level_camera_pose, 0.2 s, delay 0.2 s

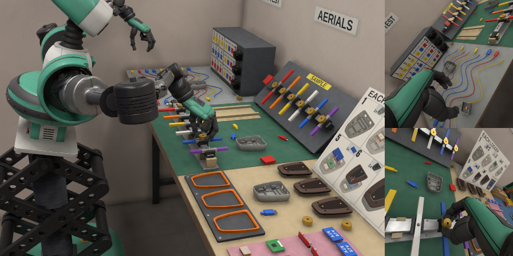R 53 597 1229, 0 100 1, 98 0 -21, 17, tips 15 31 124, 23 63 125, 6 64 125, -10 43 56, -22 42 51. L -213 497 1902, 0 100 1, -99 0 16, 50, tips 15 -14 125, 24 -79 125, 7 -80 125, -10 -40 66, -21 -39 59. Base. Camera 670, 1 42 91, 100 -4 0
R513649557500600501598500479017t500500500i500500500m500500500r500500500l500500500 L447624725500600501401500516050t500500500i500500500m500500500r500500500l500500500 B500500500

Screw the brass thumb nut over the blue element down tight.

R514649557500600500554500416002t501517494i499493497m500491497l501500500 Lt500501500
